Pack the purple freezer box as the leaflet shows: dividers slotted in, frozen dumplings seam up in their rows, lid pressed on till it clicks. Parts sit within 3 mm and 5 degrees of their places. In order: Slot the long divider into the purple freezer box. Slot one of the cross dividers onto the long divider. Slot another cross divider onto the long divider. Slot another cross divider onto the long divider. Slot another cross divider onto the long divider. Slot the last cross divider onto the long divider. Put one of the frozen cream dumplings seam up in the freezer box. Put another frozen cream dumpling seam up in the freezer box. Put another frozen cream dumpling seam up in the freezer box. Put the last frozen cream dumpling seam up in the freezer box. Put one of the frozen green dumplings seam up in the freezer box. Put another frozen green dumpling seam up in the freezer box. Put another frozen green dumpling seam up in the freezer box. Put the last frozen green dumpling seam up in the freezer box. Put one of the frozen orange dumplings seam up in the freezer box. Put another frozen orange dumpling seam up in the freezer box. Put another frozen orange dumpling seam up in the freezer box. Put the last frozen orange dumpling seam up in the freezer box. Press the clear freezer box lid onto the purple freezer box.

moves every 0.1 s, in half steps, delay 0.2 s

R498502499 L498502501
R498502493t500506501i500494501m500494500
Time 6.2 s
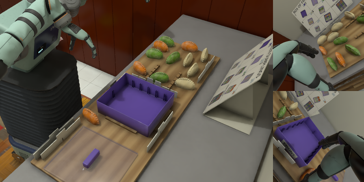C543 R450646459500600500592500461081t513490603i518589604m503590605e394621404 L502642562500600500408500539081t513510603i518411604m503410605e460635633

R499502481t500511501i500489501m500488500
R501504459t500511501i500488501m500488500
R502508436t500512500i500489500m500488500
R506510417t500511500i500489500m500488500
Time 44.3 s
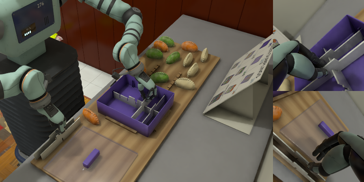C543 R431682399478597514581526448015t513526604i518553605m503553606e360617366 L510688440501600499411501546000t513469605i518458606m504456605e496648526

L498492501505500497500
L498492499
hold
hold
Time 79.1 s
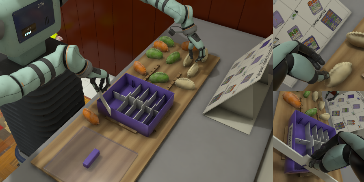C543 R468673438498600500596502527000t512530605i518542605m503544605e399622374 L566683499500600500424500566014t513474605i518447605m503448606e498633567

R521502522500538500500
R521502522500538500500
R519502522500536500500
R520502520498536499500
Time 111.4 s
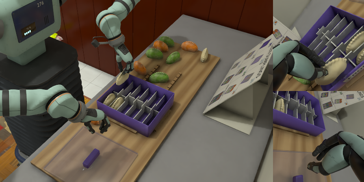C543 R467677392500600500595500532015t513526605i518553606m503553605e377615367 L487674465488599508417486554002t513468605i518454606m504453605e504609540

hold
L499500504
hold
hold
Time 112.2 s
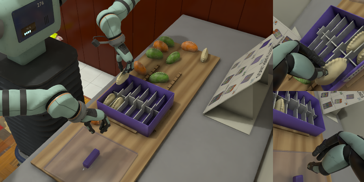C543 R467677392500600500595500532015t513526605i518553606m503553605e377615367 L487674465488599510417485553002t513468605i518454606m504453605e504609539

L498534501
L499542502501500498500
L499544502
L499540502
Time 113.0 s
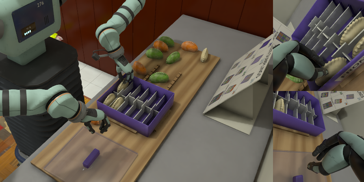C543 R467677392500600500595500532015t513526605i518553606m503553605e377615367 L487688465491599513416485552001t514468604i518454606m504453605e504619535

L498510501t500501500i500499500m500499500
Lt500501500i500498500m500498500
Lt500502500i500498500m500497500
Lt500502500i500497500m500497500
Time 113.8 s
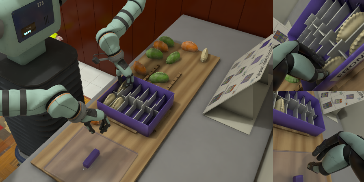C543 R467677392500600500595500532015t513526605i518553606m503553605e377615367 L487691465491599513416485552011t514473605i518449606m504449605e504620535

L499472502e504472501
L499448502498500499500t501500500
L497460503493500496500t500499500i500499500
L502482507486500490500t499500500
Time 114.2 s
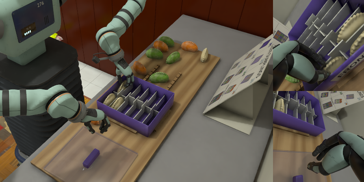C543 R467677392500600500595500532015t513526605i518553606m503553605e377615367 L487686465491599513416486552013t514473605i518448606m504448605e505616535

L520494520485500488500i499500500
L543498534485498488500
L566500547
L582502557497496497500
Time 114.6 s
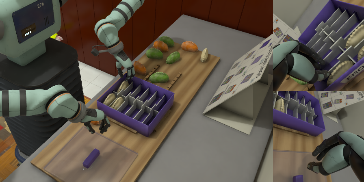C543 R467677392500600500595500532015t513526605i518553606m503553605e377615367 L492682469499600501415498552013t513473605i518448606m504448605e505615545

L589502561
L591502561500496500500e481476572
L591500561500494500500
L592500560
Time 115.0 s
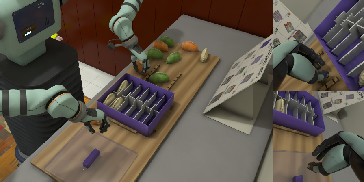C543 R467677392500600500595500532015t513526605i518553606m503553605e377615367 L511682481500600500414500550012t513473605i517448606m504448605e501612562

L592500560501496498500
L591502561501496498500
L589500561500496500500
L589500561500494500500
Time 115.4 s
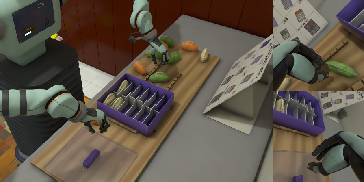C543 R467677392500600500595500532015t513526605i518553606m503553605e377615367 L532682494500600500412500548012t513473605i517448606m504448605e497609573

L591502561e493490511
L589502561501496498500
L590500559501496498500
L590502559500496500500
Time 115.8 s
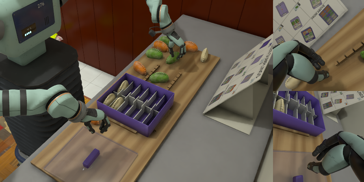C543 R467677392500600500595500532015t513526605i518553606m503553605e377614367 L550682506499600500411499545012t513473605i517448606m504448605e496608575

L590500559501496498500
L590502559501494498500
L583506555
L574506549501496498500
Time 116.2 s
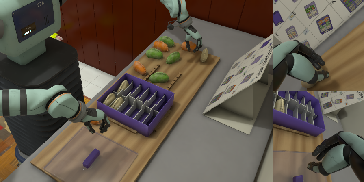C543 R467677392500600500595500532015t513526605i518553606m503553605e377615367 L571682519499600500409499542012t513473605i517448606m504448605e498611572

L553506535
L530506520
L513504507
L501502502
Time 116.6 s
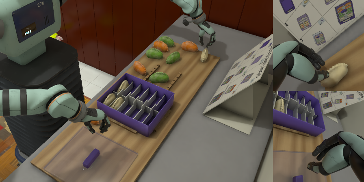C543 R467677392500600500595500532015t513526605i518553606m503553605e377615367 L585683529499600500408499540012t513473605i517448606m504448605e500618566

hold
hold
hold
hold
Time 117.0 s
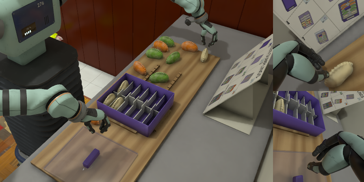C543 R467677392500600500595500532015t513526605i518553606m503553605e377615367 L586683529500600500408500540012t513473605i517448606m504448605e500619566

L497500497
hold
hold
L498500499
hold
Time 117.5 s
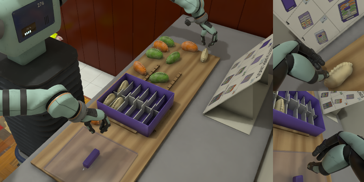C543 R467677392500600500595500532015t513526605i518553606m503553605e377615367 L586683529500600500408500540012t513473605i517448606m504448605e500619566

hold
L491496496t500505500i500495500m500495500
L480492489t500511500i500490500m500490500
L459492477500502500500t500514500i500486500m500486500
L435496464
L417500453500504500500e486458529
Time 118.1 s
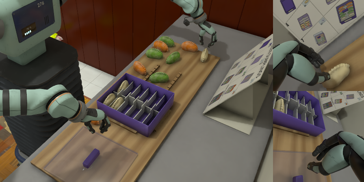C543 R467677392500600500595500532015t513526605i518553606m503553605e377615367 L580682525500600501409500541034t513484605i517437606m504437605e499615569

L407502446
L403502443499504502500
L404500441499506502500
L403502443499506502500
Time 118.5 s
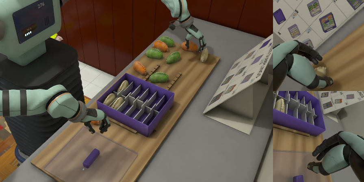C543 R467677392500600500595500532015t513526605i518553606m503553605e377615367 L563682515501600500410501543042t513488605i517433606m504433605e496608575

L403502443499504502500
L403502443499504502500
L404502441499504502500
L404502441499504502500
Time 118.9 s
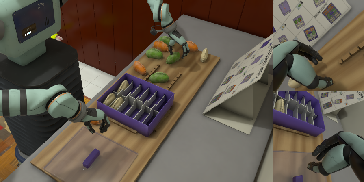C543 R467677392500600500595500532015t513526605i518553606m503553605e377615367 L542682502501600500411500546042t513488605i517433606m504433605e496607576

L403502443499506502500e515502469
L403502443500506500500
L403502443500504500500
L406502442499504502500
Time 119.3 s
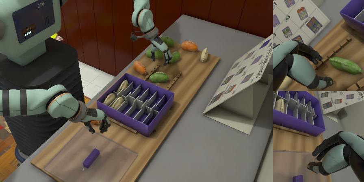C543 R467677392500600500595500532015t513526605i518553606m503553605e377615367 L518682488501600500413501549042t513488605i517433606m504433605e499609570

L406502442499506502500
L405502444e521514423
L405502446502504501500e517512411
L411502447500504500500e511514410
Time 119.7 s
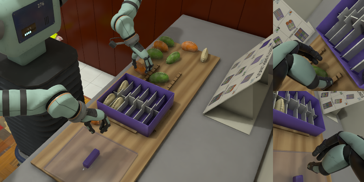C543 R467677392500600500595500532015t513526605i518553606m503553605e377615367 L500682477500600500414500552042t513488605i517433606m504433605e503613555

L421502454500504500500
L444502469
L466502481500502500500
L484502492
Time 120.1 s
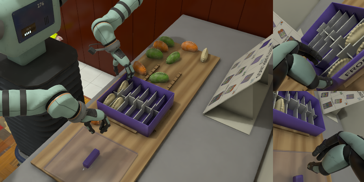C543 R467677392500600500595500532015t513526605i518553606m503553605e377615367 L484682467501600500416500554042t513488605i517433606m504433605e505616538

hold
hold
hold
hold
hold
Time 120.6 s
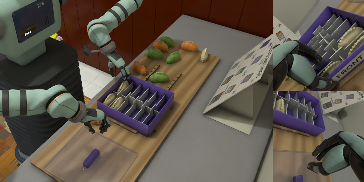C543 R467677392500600500595500532015t513526605i518553606m503553605e377615367 L482682465500600500416500554042t513488605i517433606m504433605e504616535

L499502504
hold
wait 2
L499512502
L501526502
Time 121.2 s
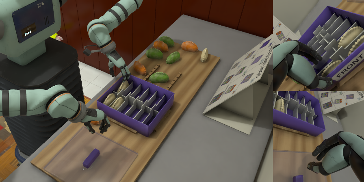C543 R467677392500600500595500532015t513526605i518553606m503553605e377615367 L482682466500600500416500554042t513488605i517433606m504433605e504616536

L501536504
L499540504
L495532503
L493520504
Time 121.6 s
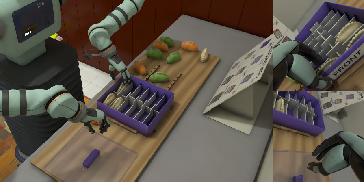C543 R467677392500600500595500532015t513526605i518553606m503553605e377615367 L482689466500600500416500554042t513488605i517433606m504433605e504621536

L492510506
L493504504
L498498501
L504492499
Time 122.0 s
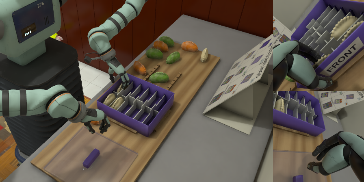C543 R467677392500600500595500532015t513526605i518553606m503553605e377615367 L481692467500600500416500554042t513488605i517433606m504433605e504624536

L504476499
L499460502
L498462501
L498472501
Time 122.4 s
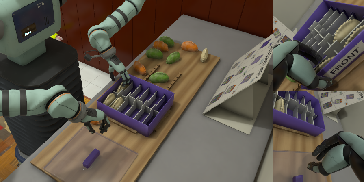C543 R467677392500600500595500532015t513526605i518553606m503553605e377615367 L481685467500600500416500554042t513488605i517433606m504433605e504620536

L499484502
hold
hold
hold
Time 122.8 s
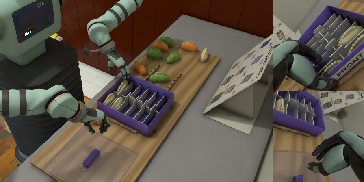C543 R467677392500600500595500532015t513526605i518553606m503553605e377615367 L482682467500600500416500554042t513488605i517433606m504433605e505617537

L509502506t500494500i500506500m500506500
L523502516t500488500i500512500m500511500
L546502531500498500500t500487500i500513500m500512500e500484554
L567500543500496500500t500497499i500503499m500501499
L582500551500496500500t500496499i500504499m500502499
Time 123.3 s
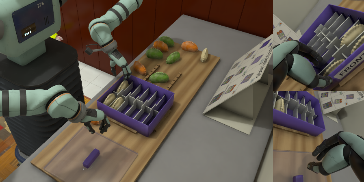C543 R467677392500600500595500532015t513526605i518553606m503553605e377615367 L485682469500600500416500554028t513481605i517441606m504440605e505615543

L588502557500496500500t500497500m500504500
L590502557500496500500t500498499i500504499m500502500
L592500558500494500500t500499500m500501500
L590500557i500501500m500502500
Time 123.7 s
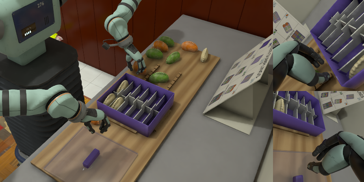C543 R467677392500600500595500532015t513526605i518553606m503553605e377615367 L506682481500600500414500551016t513475604i517447605m504445605e502612561

L590500557498496499500t500499500i500499500m500501500e479480546
L590500557499496498500t500498500i500500501
L592500558501494498500t500497500i500501500
L590500557i500501500m500501500
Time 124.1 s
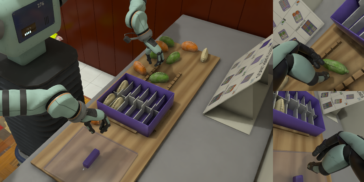C543 R467677392500600500595500532015t513526605i518553606m503553605e377615367 L527682494500600500412500548015t513474604i517447605m504446605e497608573

L590502557500496500500t500501500
L591502555500494500500t500499500i500501500
L591500555501494498500t500502500i500499500
L590500557501496498500
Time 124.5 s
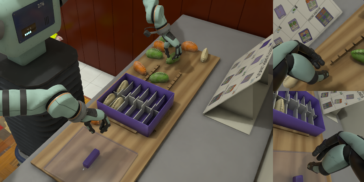C543 R467677392500600500595500532015t513526605i518553606m503553605e377615367 L545682505499600500411499546013t513473604i517448605m504447605e495607576

L590500557501496498500e508504486
L588502557501496498500e512508478
L589502555501496498500
L584504551501496498500
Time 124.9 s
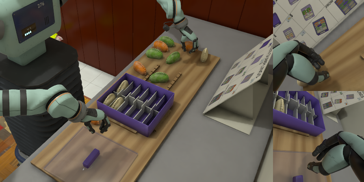C543 R467677392500600500595500532015t513526605i518553606m503553605e377615367 L566682517499600500410499543015t513474604i517447605m504447605e497609573

L573506544501496498500
L551508532
L530506520501498498500
L513504507
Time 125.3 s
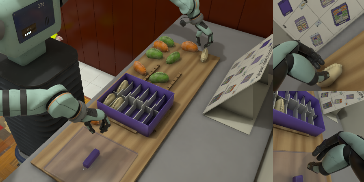C543 R467677392500600500595500532015t513526605i518553606m503553605e377615367 L584683528499600500408500540015t513474604i517447605m504447605e500616567

hold
hold
L496500499500500500500
L498502501
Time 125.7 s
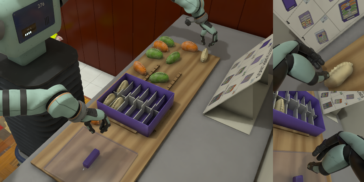C543 R467677392500600500595500532015t513526605i518553606m503553605e377615367 L586683529500600500408500540015t513474604i517447605m504447605e500618566

L498514499500498500500
L496526499
L496530499500498500500
L498530499t500499500i500501500m500502500
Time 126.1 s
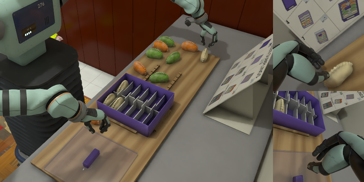C543 R467677392500600500595500532015t513526605i518553606m503553605e377615367 L586685529500600500408500539015t513474604i517447605m504447605e501619565

L498524501t500496500i500503500m500504500
L496518501
L498510499i500503500m500504500
Lt500497500i500503500m500504500
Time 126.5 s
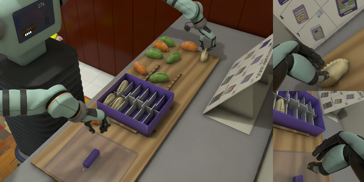C543 R467677392500600500595500532015t513526605i518553606m503553605e377615367 L586691529500600500408500538011t513472604i517449605m504449605e501622564

Lt500497500i500503500m500504500
Li500503500m500499500
L498500501t500497500i500504500
Lt500501500
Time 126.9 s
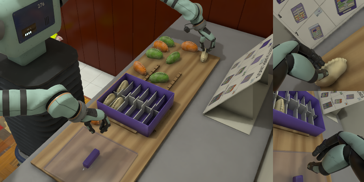C543 R467677392500600500595500532015t513526605i518553606m503553605e377615367 L586692529500600500408500538004t513469604i517452605m504453605e501623563

Lt500499500i500500499m500501500
L496498501t500497499i500501499m500502500
Lt500495499m500503500
Lt500496499
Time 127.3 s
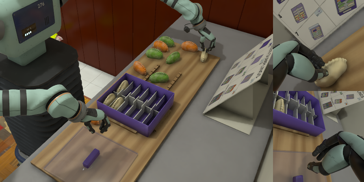C543 R467677392500600500595500532015t513526605i518553606m503553605e377615367 L586692529500600500408500538004t513469604i518453605m504452605e501622564

Lt500497499
Li500503499
L498494499
L498482499
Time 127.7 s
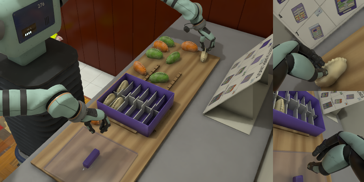C543 R467677392500600500595500532015t513526605i518553606m503553605e377615367 L586691529500600500408500538003t513468604i518453605m504453606e501622564

L496460499
L494434498
L482420489
L462420473500502500500e487432526
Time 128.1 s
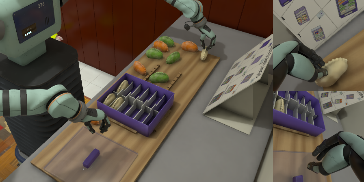C543 R467677392500600500595500532015t513526605i518553606m503553605e377615367 L585683529500600500408500538002t513468604i518454605m504453606e500617566

L441436457500504500500e482436528
L423462446499504502500
L415484440499506502500
L412496435499506502500
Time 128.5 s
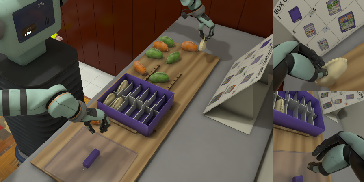C543 R467677392500600500595500532015t513526605i518553606m503553605e377615367 L576670522501600500408501540002t513468604i518454605m504453605e497605573

L412502435499506502500
L412502435499506502500
L410502435499506502500
L410502435
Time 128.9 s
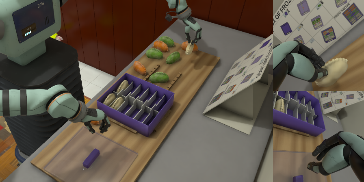C543 R467677392500600500595500532015t513526605i518553606m503553605e377615367 L555668506500600500410501544002t513468604i518454605m504453605e495601575

L412502435499504502500
L412502435500506500500e512494470
L413502438502506501500
L412500435501506502500
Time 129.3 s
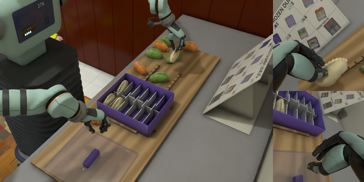C543 R467677392500600500595500532015t513526605i518553606m503553605e377615367 L536669492501600500412501547002t513468604i518454605m504453605e497600571

L412500435499506502500
L413502438499506502500
L413504438500506500500
L413506438500506500500i500501500m500502499e516498424
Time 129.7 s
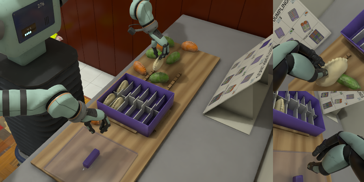C543 R467677392500600500595500532015t513526605i518553606m503553605e377615367 L519669480500600500413500550002t513468604i518454605m504453606e501601561

L418512441499504502500
L425520447499504502500
L443522458
L464518474500502500500
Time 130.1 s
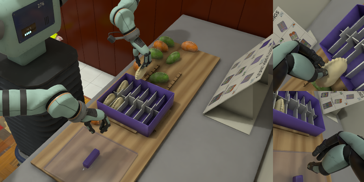C543 R467677392500600500595500532015t513526605i518553606m503553605e377615367 L499671465500600500415500553002t513468604i518453605m504454605e504602544

L478512488
hold
hold
hold
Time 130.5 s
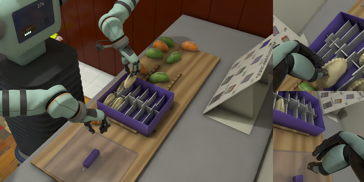C543 R467677392500600500595500532015t513526605i518553606m503553605e377615367 L494674461500600501416500554002t513468604i518453605m504454605e504604537

hold
hold
L500502500
hold
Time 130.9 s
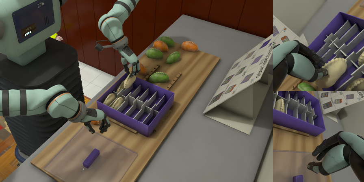C543 R467677392500600500595500532015t513526605i518553606m503553605e377615367 L494674461500600500416500554002t513468604i518453605m504454605e504604537

hold
hold
L498506501498506493500
L498512501495512488500
